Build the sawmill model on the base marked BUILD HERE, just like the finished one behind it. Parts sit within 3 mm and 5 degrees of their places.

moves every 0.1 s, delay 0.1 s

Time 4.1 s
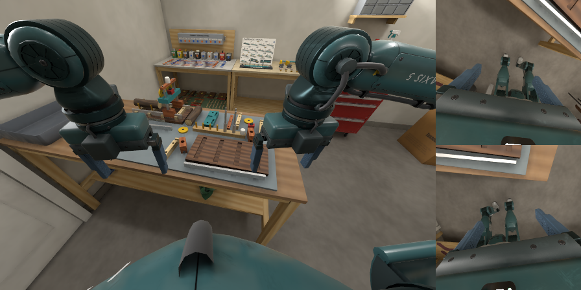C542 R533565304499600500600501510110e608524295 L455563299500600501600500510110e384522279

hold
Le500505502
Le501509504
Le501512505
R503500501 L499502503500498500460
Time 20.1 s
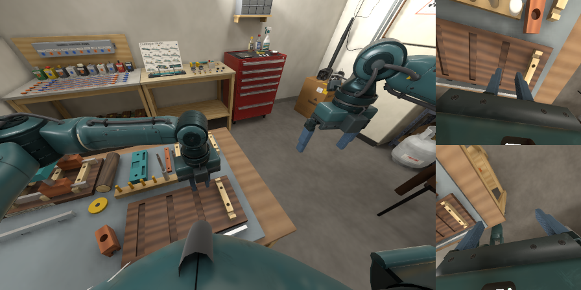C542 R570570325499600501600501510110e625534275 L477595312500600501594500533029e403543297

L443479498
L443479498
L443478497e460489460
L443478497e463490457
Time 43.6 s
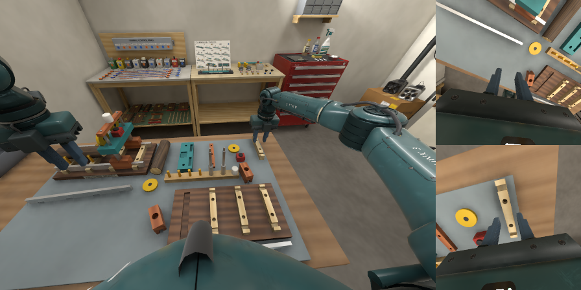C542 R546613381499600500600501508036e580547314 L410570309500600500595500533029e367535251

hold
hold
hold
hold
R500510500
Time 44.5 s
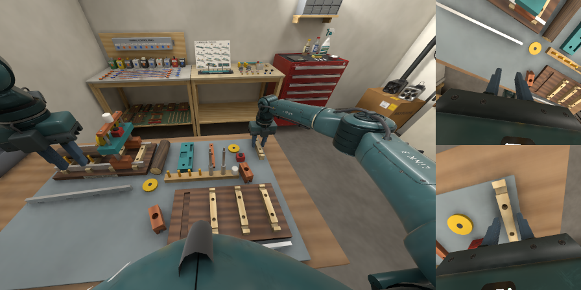C542 R546621381499600500600501508036e578551314 L410570309500600500595500533029e367535251

hold
hold
R500500500500500500474
hold
hold
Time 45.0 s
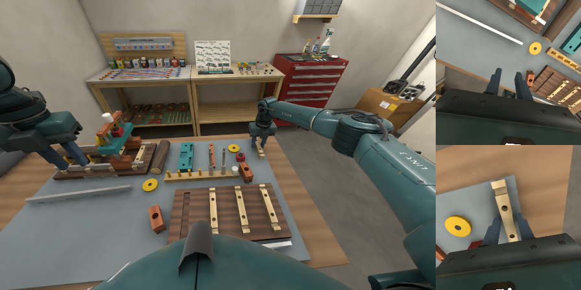C542 R546621381499600500600501508025e578551314 L410570309500600500595500533029e367535251

hold
hold
hold
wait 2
R500489500
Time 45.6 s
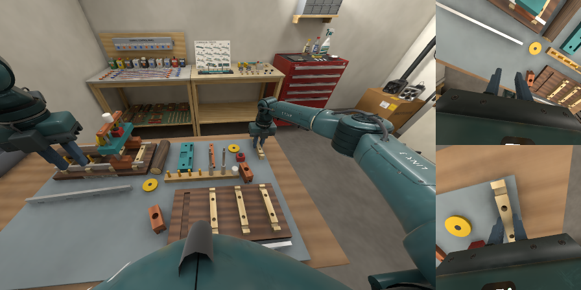C542 R546621381499600500600501508020e578551314 L410570309500600500595500533029e367535251

R500475500
R500461500
R499452498500501500500
R495445493500501501500
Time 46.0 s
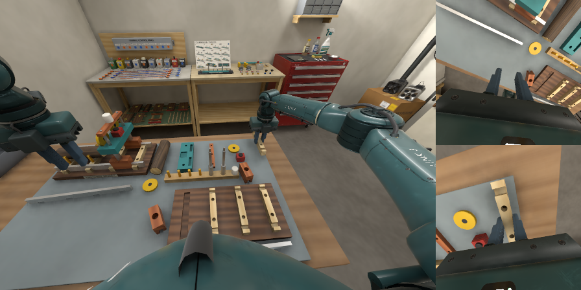C542 R546609381499600501600501507020e581544313 L410570309500600500595500533029e367535251

R487445485
R477453474
R468464465500500501500e510481495
R462475460e506483496
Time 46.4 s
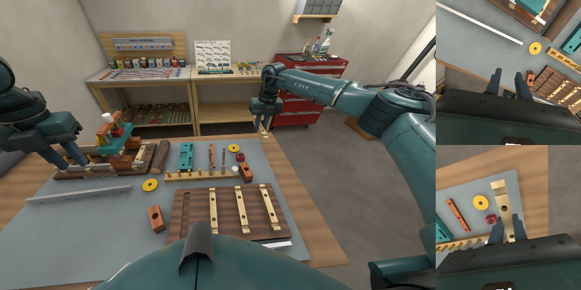C542 R539587372498600501600502507020e586534311 L410570309500600500595500533029e367535251

R459483456
R458487455499500501500
R458489455499501502500
R457490455
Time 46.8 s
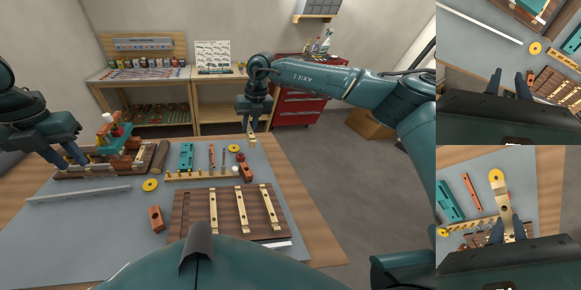C542 R519578351496600501600504506020e586529311 L410570309500600500595500533029e367535252

R457491455500500502500
R457490455
R457490455
R457490455500500501500
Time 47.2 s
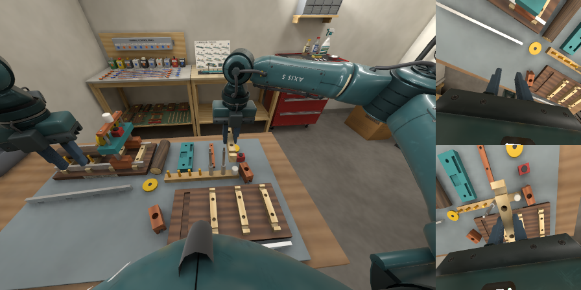C542 R500574331495600501600505506020e577526314 L410570309500600500595500533029e367535252

R457491455500500502500e468488505
R458495455e464489504
R458501456e461492503
R461515459500500502500
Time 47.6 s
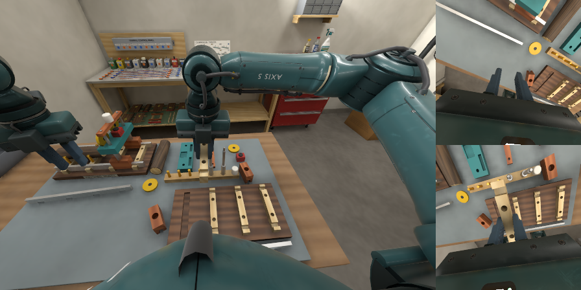C542 R484572313494600501600506506020e560521316 L410570309500600500595500533029e367535252

R467530466
R480547479
R491556491499500501500
R497556498
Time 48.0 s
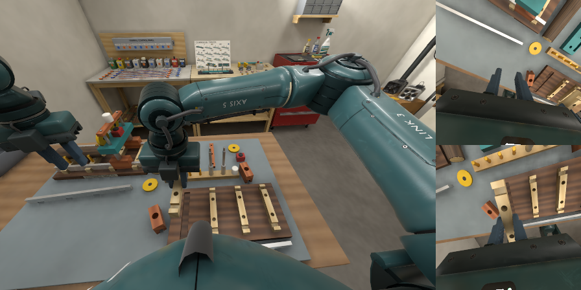C542 R472591300492600501600508506020e550530317 L410570309500600500595500533029e367535252

R500549500
R500540501
R500532501
R500522500
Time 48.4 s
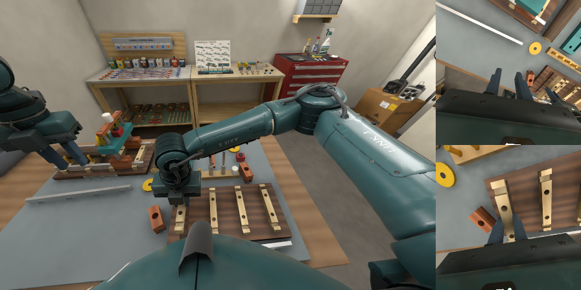C542 R471608300492600501599508506020e548540318 L410570309500600500595500533029e367535252

R500513500
R500506500
hold
hold
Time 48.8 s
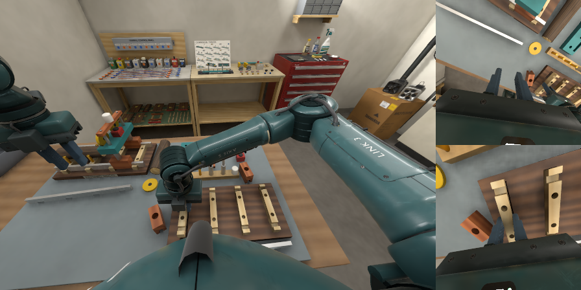C542 R471613300492600501599508506020e548542318 L410570309500600500595500533029e367535252

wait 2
R500504499500499500500
R500509498500498500500
R500509498500498500500
R500506499
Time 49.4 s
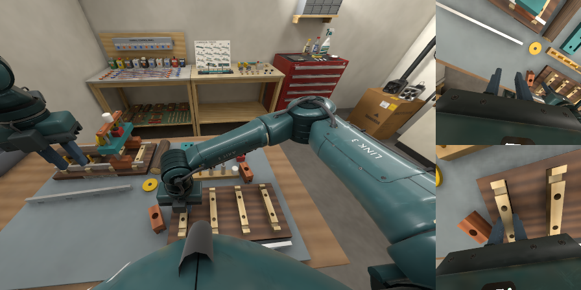C542 R471616300492600501599508508020e547543318 L410570309500600500595500533029e367535251

R501503499
R503502498
R503502497500500499500
R503502498500500498500
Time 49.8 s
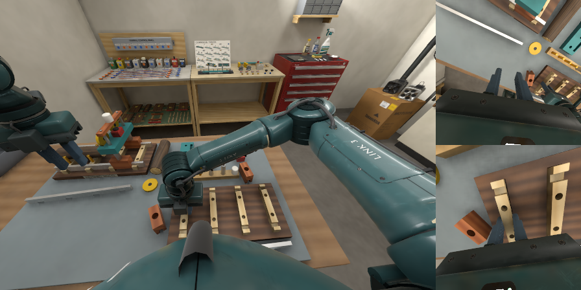C542 R472617299492600500599508508020e548544318 L410570309500600500595500533029e367535252

R502502499500500497500
R501503499499500495500
R500503500499500495500
R500503500500500496500
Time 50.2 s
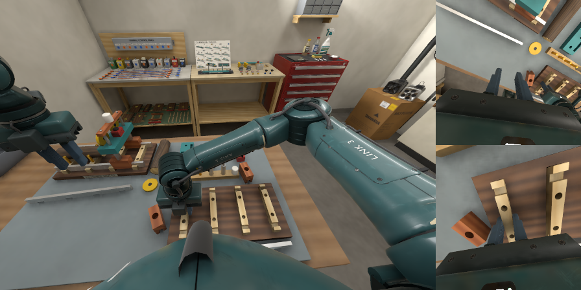C542 R472618299498600500600502508020e545544317 L410570309500600500595500533029e367535251

R500503500
R501503500
hold
hold
R501501500500500499510
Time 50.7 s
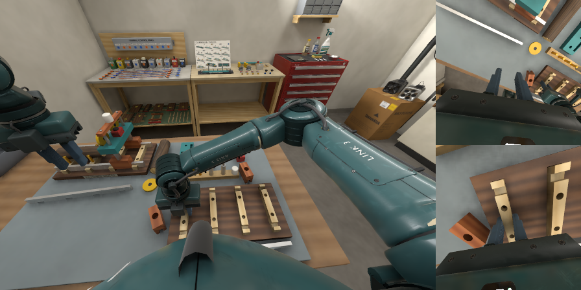C542 R472618299499600500600501508020e544544317 L410570309500600500595500533029e367535252

hold
hold
hold
R500494500
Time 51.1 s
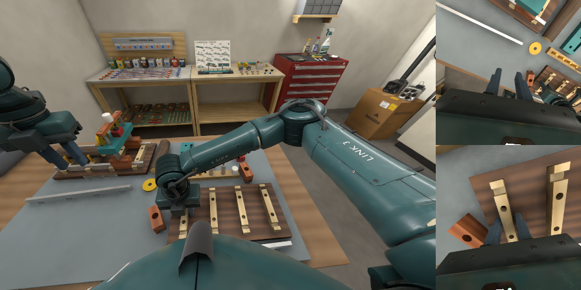C542 R472619299499600500600501508030e543544317 L410570309500600500595500533029e367535252

R500485500
R504475501
R511469503e515478502
R525468507
